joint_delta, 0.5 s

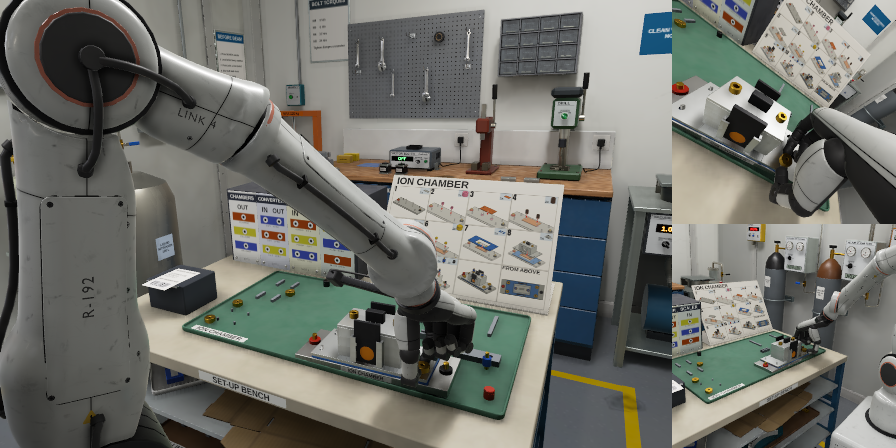R joints 30 0 131 37 23 -65, 523 -183 29, 1 0 -100, 99 -13 1, 11, tips 25 44 154, 25 91 157, 9 61 105, -14 57 94, -30 56 84. Torso joints 439. Base. Camera -169 -343 491, 88 40 -27, 40 -91 -3

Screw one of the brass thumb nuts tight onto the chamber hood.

R529539457545603286498t501501499i499497499m500500500l500500499 B500500500
